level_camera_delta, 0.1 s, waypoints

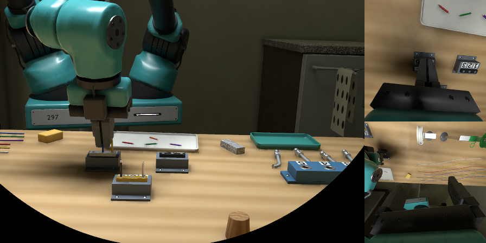R -384 -78 623, 0 100 0, -96 0 -27, 94. L -129 194 656, 2 97 25, 100 0 -5, 2. Camera 1067, 1 24 97, 100 -3 0

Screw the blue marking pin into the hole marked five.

L500500501500499500498
